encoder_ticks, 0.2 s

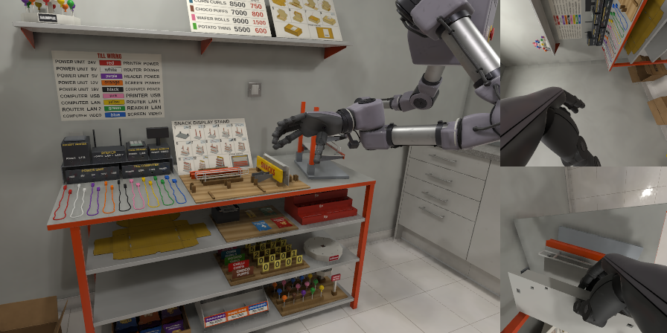R joints 9 37 68 65 -46 134, 562 -530 222, 94 31 -16, -14 -8 -99, 13, tips 15 32 123, 22 60 125, 5 60 125, -12 43 56, -28 40 51. L joints -48 11 128 -70 -54 31, 235 436 354, 5 86 -51, -98 -6 -21, 96, tips 15 12 123, 26 -105 124, 5 -106 125, -16 -106 122, -40 -102 103. Torso joints 717. Base. Camera -153 1144 555, 57 -76 -29, -79 -61 2
2154,2468,2826,2793,1530,3574,13,15,32,123,22,60,125,5,60,125,-12,43,56,-28,40,51,1504,2174,3503,1254,1429,2402,96,15,12,123,26,-105,124,5,-106,125,-16,-106,122,-40,-102,103,717,0,0,2048

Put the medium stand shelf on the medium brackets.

2167,2458,2797,2799,1536,3548,0,22,73,101,20,37,115,5,40,114,-12,43,56,-28,40,51,1504,2173,3502,1254,1429,2403,96,15,12,123,26,-105,124,5,-106,125,-16,-106,122,-40,-102,103,717,0,0,2048
